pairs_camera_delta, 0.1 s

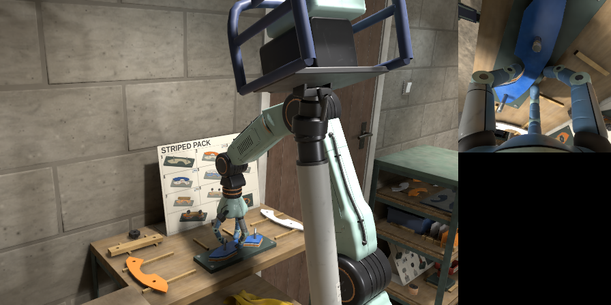R 12 273 1228, 2 96 26, -63 -20 75, 39, tips 0 -33 147, 21 13 145, -21 13 145. Base. Camera 1480, 2 -96 -27

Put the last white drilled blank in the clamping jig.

position x=+0 y=-6 z=-2 grip=+8 thumb thumb_x=+0 thumb_y=+1 thumb_z=+0 index index_x=+5 index_y=+3 index_z=+1 middle middle_x=-5 middle_y=+3 middle_z=+2
